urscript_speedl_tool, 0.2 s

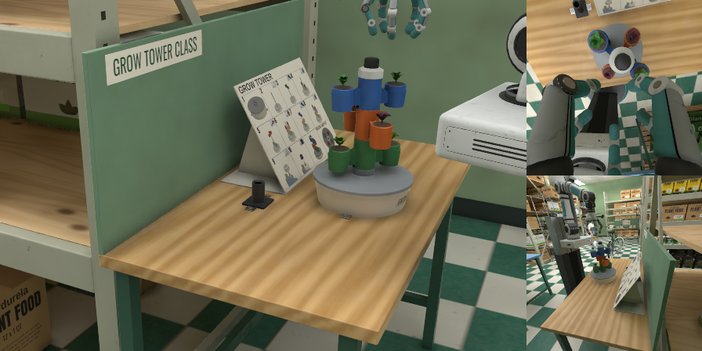R 294 223 1453, 0 100 0, 100 0 0, 75, tips 0 -46 147, 43 -14 146, 27 37 146, -26 37 147, -43 -14 147. Base. Camera 655, 1 37 93, 100 -2 0

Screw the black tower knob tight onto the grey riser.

halt
